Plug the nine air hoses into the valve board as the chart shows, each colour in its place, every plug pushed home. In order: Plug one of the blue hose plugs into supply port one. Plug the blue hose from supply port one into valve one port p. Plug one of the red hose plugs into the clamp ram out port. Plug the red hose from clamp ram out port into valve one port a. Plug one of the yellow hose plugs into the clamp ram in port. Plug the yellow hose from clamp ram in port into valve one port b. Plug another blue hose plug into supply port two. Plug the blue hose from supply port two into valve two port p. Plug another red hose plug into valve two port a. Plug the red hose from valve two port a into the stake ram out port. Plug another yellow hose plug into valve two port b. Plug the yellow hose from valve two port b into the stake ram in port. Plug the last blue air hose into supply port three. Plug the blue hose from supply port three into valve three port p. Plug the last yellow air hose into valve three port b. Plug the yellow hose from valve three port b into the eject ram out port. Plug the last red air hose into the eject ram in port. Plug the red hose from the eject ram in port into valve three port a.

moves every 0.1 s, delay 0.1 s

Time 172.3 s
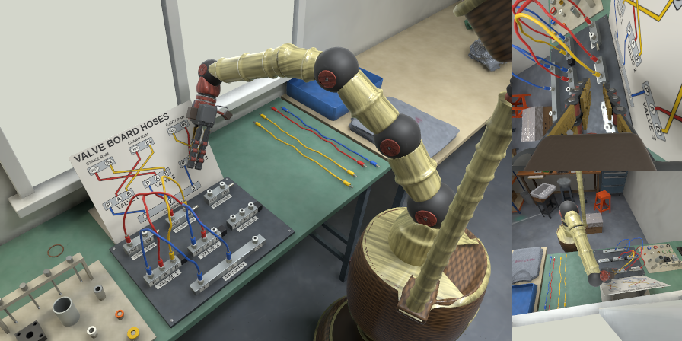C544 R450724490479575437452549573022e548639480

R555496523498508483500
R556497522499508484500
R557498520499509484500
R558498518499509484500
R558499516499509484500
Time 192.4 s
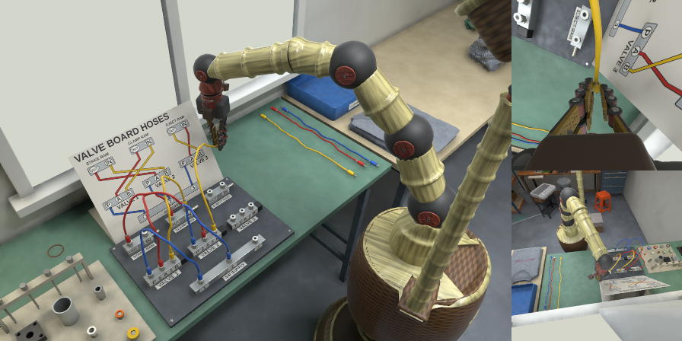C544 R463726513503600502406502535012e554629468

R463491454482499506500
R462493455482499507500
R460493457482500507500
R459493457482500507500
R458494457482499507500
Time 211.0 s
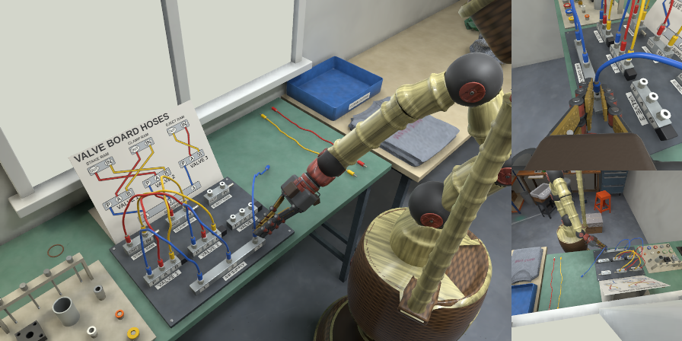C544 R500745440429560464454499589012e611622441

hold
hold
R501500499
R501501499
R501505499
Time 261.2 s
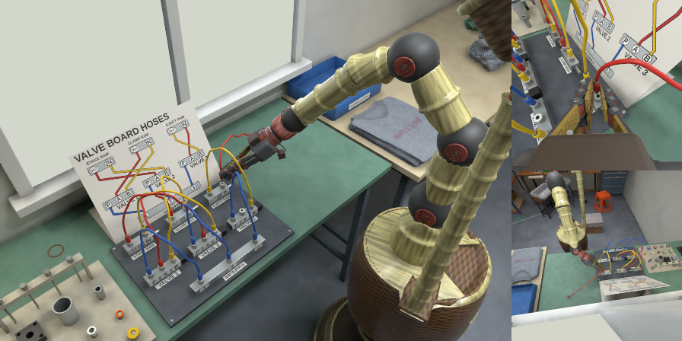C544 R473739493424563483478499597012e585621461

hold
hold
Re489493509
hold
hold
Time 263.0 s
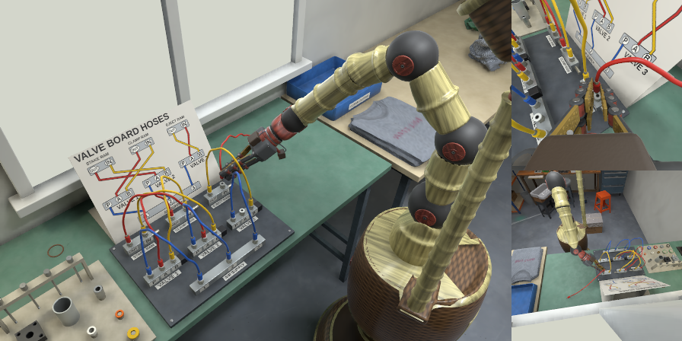C544 R473739493424563483478499597012e585620462

R501508501501500503500
R501504501
R502503500
R502504500
hold
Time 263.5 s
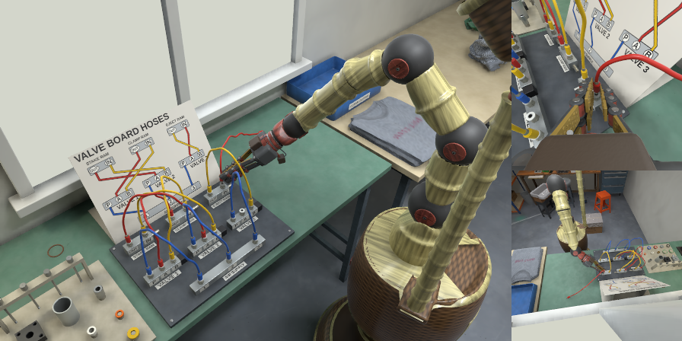C544 R473743494422560484478497597012e583623463

hold
hold
R501499500
R501500500
R501504500
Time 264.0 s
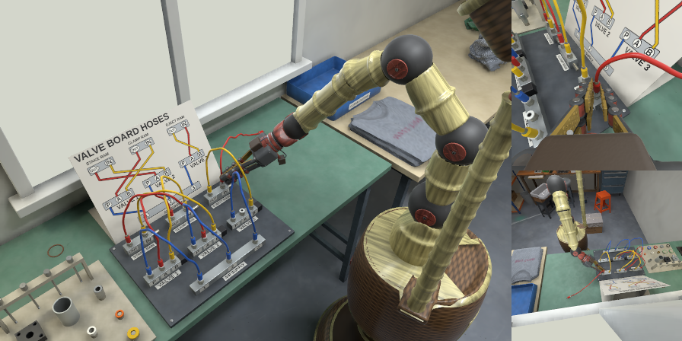C544 R473744493422560484478497597012e583623463

R501509500
R502513499
R502514499
R502513499
hold
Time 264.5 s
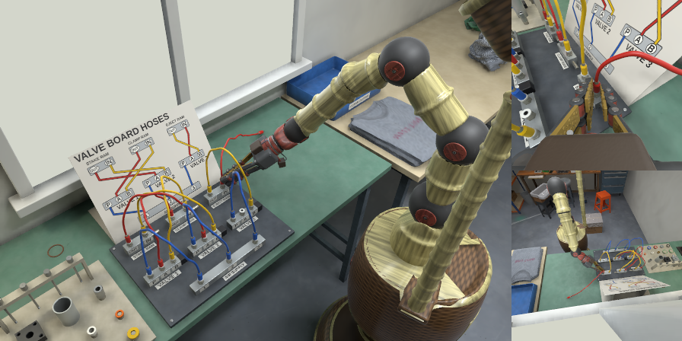C544 R473747493421559484478497597012e581625465

hold
hold
hold
hold
hold
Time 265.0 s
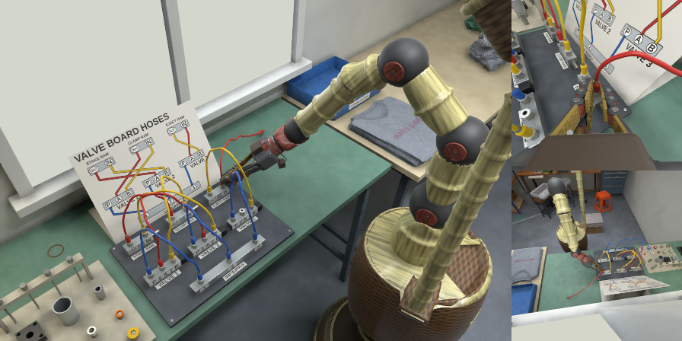C544 R473747493420558484478497597012e581626465

R502503499
R501499500500500497515
R501498500500500498510
hold
hold
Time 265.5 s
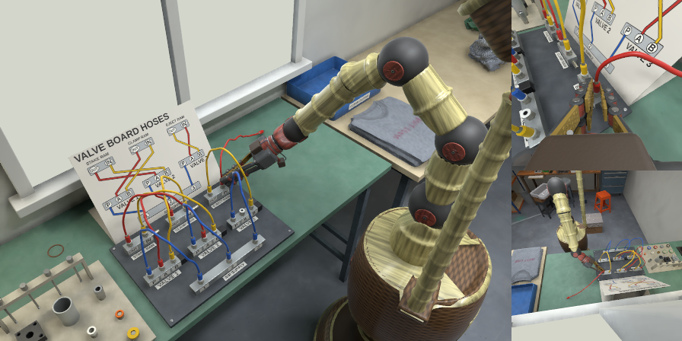C544 R473747494421560483477497597013e581625465

R502497500
R502497500
R504496501
R514488503
R525479507501500499500
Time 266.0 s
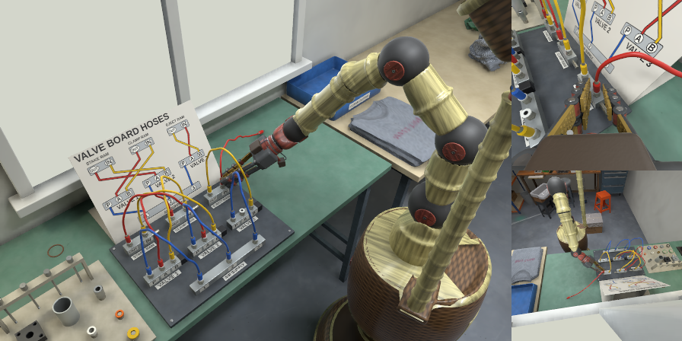C544 R474747494422560484478497597022e582625464

R528472514506498494500
R525472522511497489500
R517473531513495487500
R511478537513495486500
R508480542513495485500
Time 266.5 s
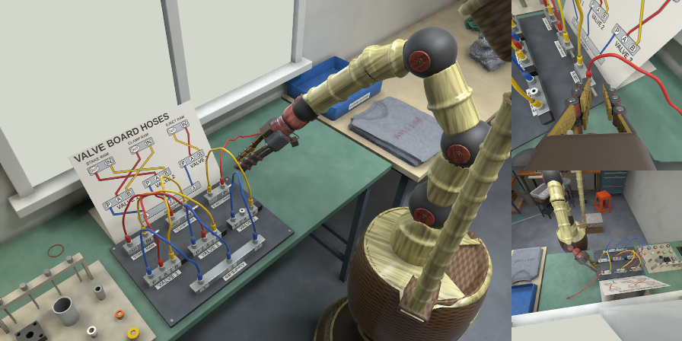C544 R484736500428569488474489596022e593616459

R507481542513494484500
R507480542513494484500
R508482541513494485500
R509484542513494485500
R509487542512493484500
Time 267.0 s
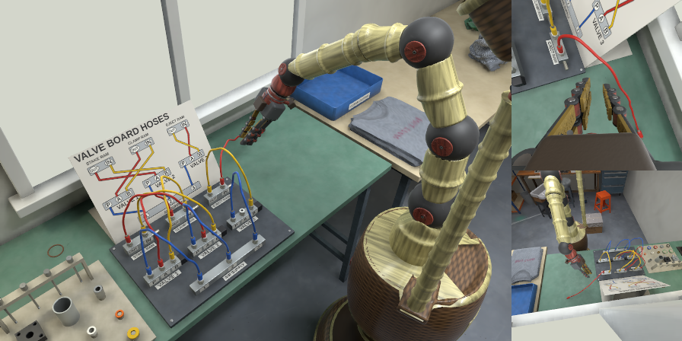C544 R489725523452588500457477587022e590613462

R509491543512493484500
R509496544511493484500
R508501543511493483500
R508507541510493483500
R507515538510493483500
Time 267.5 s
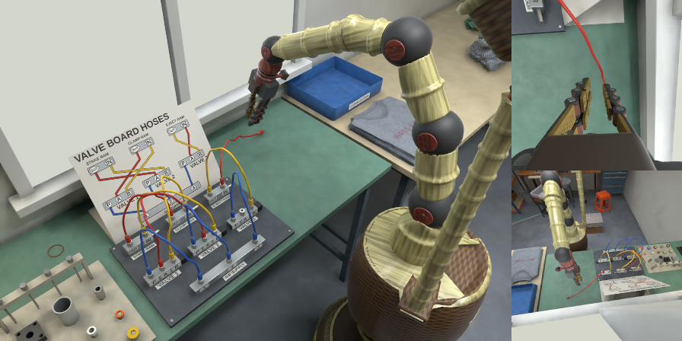C544 R493722545477596513439475576022e581616470

R507522535510493483500
R505527532509493483500
R505531528508493482500
R505535524508493482500
R505537520508493483500
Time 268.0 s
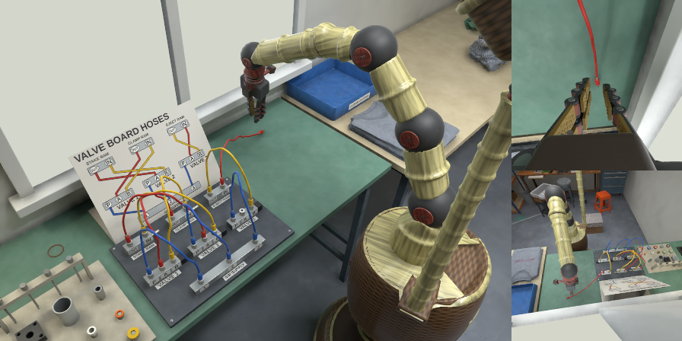C544 R496734563504597526424486564022e567627481

R505537515506493485500
R504533511505495488500
R503520506503497493500
R502507502
hold
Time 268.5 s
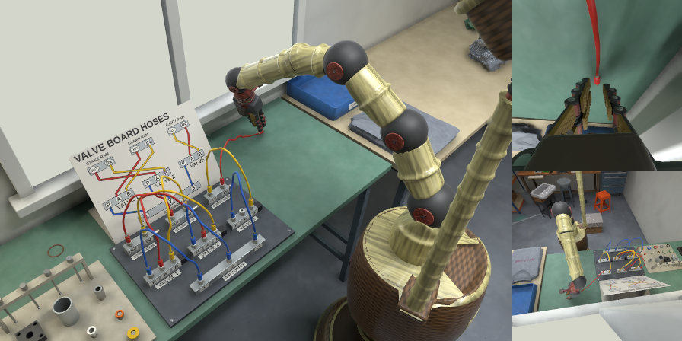C544 R497752571524591535417500555022e554639488

hold
hold
hold
R502507502501501500500
R504515504502501499500
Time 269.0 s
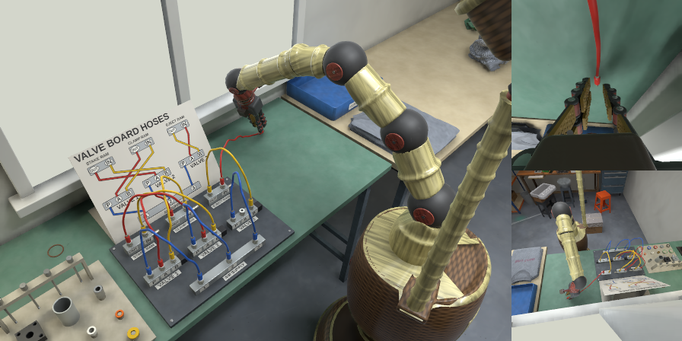C544 R497752571523590536416500555022e554639488

R505519506
R505516507
R504510506
R503506503
hold
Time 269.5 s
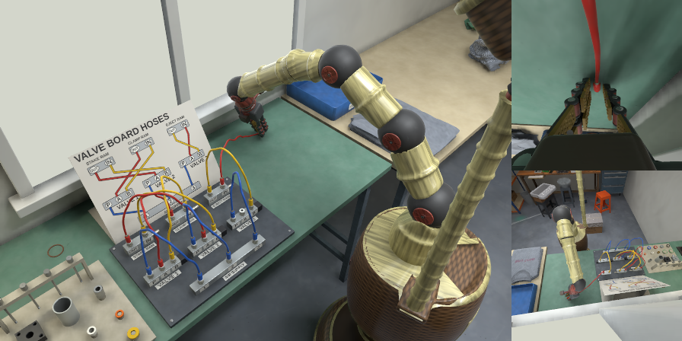C544 R499760574525590537417500555022e552643491

hold
R501499499500500500478
hold
hold
hold
hold
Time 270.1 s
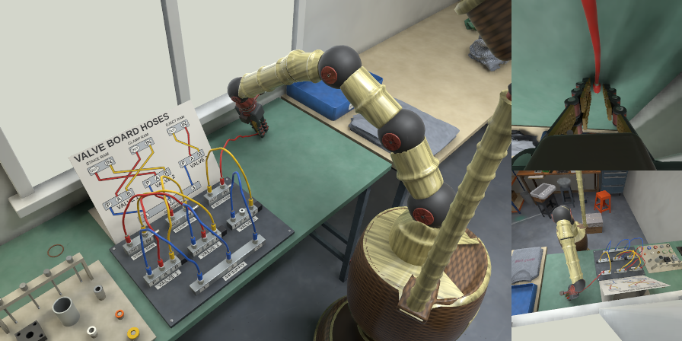C544 R499761574525590537417500555022e552644491

hold
hold
hold
hold
hold
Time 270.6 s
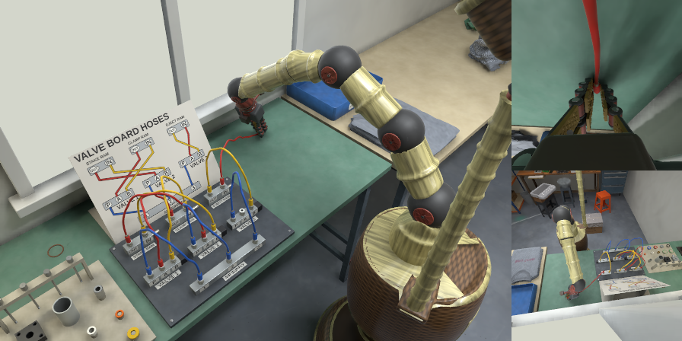C544 R500761574525590537417500556012e552644491

hold
hold
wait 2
R501497499
hold
hold
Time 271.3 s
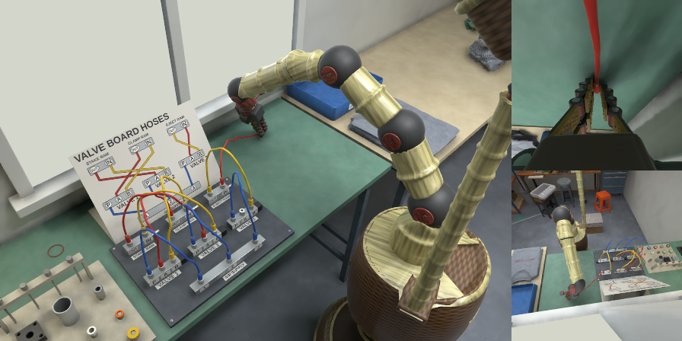C544 R500761574525590537417500555012e552644491

hold
R501483498501502503500
R502467495502505506500
R504454488503508510500
R505454480503511512500
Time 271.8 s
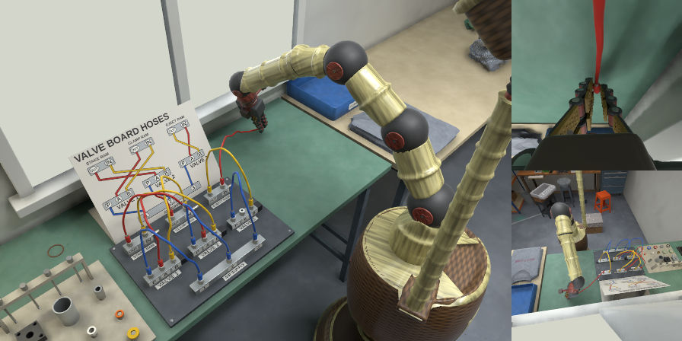C544 R500752573521590538420494559012e555639488

R505456473503512513500
R505461468503513514500
R506467463503513514500
R506471459502513514500
R506475455501513514500
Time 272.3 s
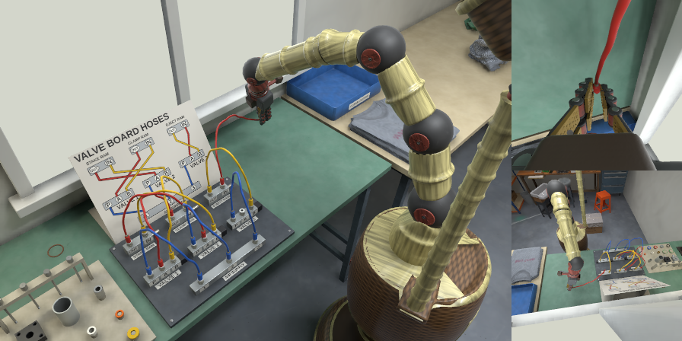C544 R502732557507591541439472574012e571623473

R506478454500513515500
R506482452500512515500
R507484452500512515500
R507487451499513515500
R506489450498513515500
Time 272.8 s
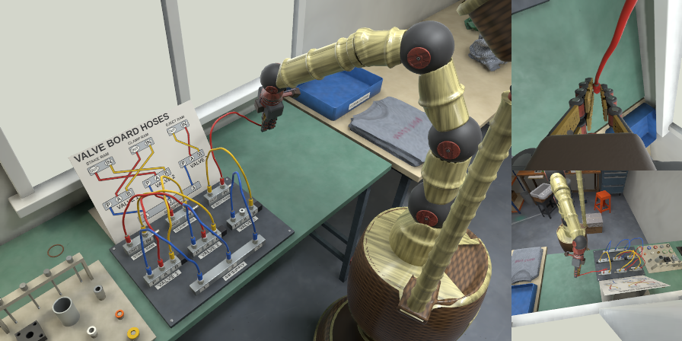C544 R505723532492590543467457584012e589612456

R505491450498512515500
R505493450498512515500e530493479
R505494450497512515500e530494481
R504494450497511515500e530497484
R504496450497511515500e530500487
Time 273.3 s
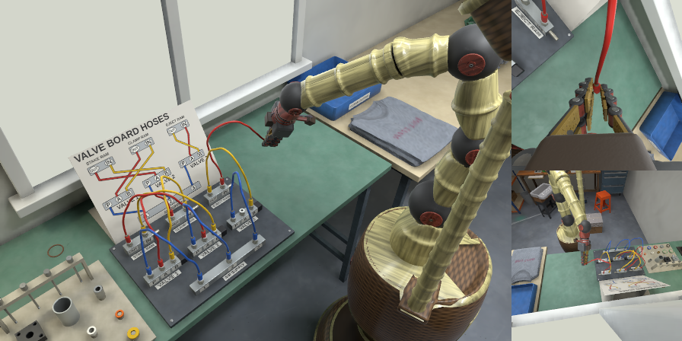C544 R507719506477586545499454589012e607608442

R503496450496511515500e528501490
R502496449495511515500
R500497449495511515500
R498498450495511515500
R496501450494510515500
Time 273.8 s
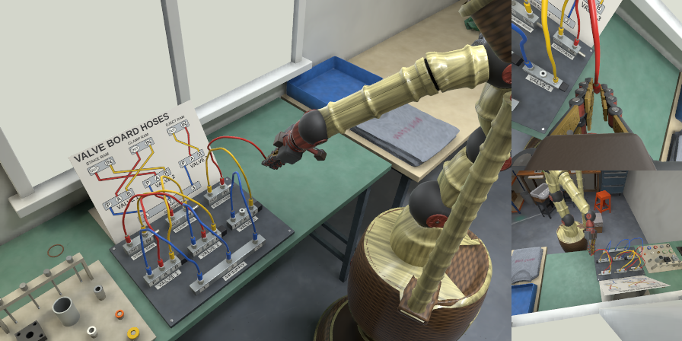C544 R508718480464581547530462588012e622609438

R490505452494510516500
R484510456493510516500
R475519469493509516500
R468527484493509516500
R469533498493508516500
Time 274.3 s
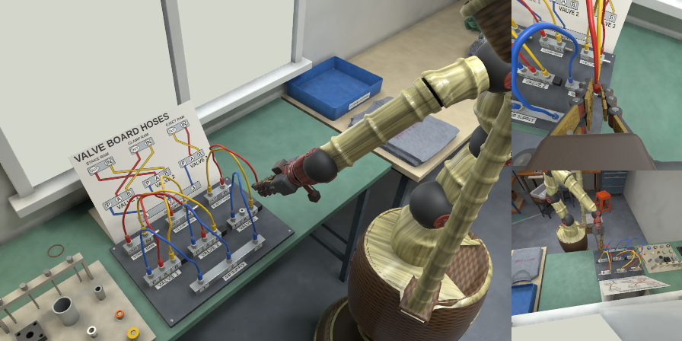C544 R500724459451573547554483583012e620613439

R473534506494507515500
R483531508496504510500
R490525506498502505500
R496514503
R499505502
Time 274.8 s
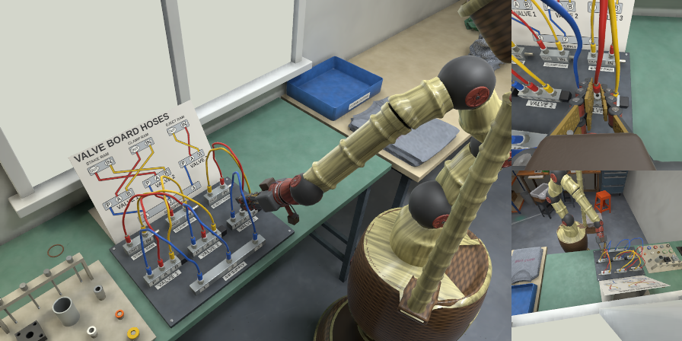C544 R489740461444568547563499577012e606622437

hold
hold
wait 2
R501498501
hold
R501498501
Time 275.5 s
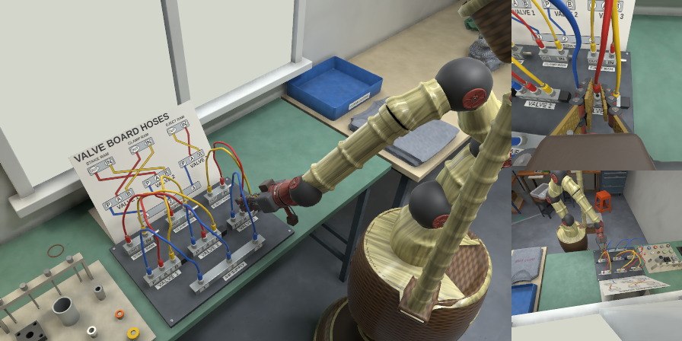C544 R489741461443568547563499578012e604623437

hold
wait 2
R501504501500500501500
R501508502499500502500
R502508502
R502504501
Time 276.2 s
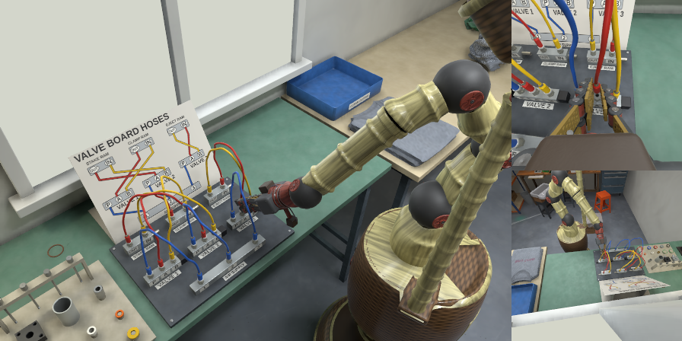C544 R488743462443567547563500577012e604624437

R502503500
R501503499
R501502499
hold
R501501501500500500500
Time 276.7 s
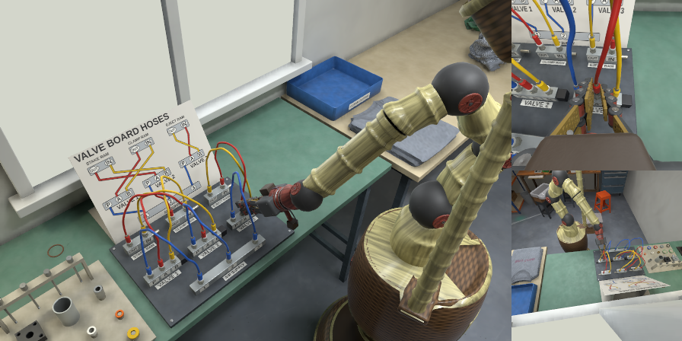C544 R489745462442567547563500578012e603625437

hold
hold
hold
R501504501
R501510501
R502513501
